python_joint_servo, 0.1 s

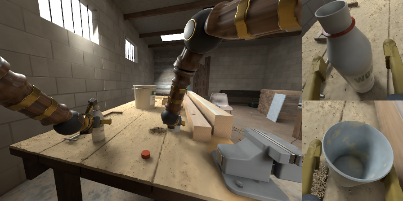R joints 107 11 -2 82 48 47 160, 622 -464 49, 60 -66 -44, -74 -67 0, 100. L joints 96 -16 20 51 2 25 -21, 728 -63 89, 86 -38 -34, -40 -92 0, 100. Torso joints 355. Camera 169 -46 277, 86 -49 -16, -50 -87 1
right.servo_j([1.872, 0.188, -0.041, 1.439, 0.838, 0.815, 2.794])
right.gripper.move(0.100)
left.servo_j([1.683, -0.275, 0.345, 0.898, 0.031, 0.439, -0.359])
left.gripper.move(0.100)
torso.move(0.355)

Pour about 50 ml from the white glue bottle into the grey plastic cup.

right.servo_j([1.876, 0.189, -0.042, 1.445, 0.835, 0.815, 2.797])
right.gripper.move(0.084)
left.servo_j([1.683, -0.277, 0.342, 0.897, 0.037, 0.438, -0.361])
left.gripper.move(0.060)
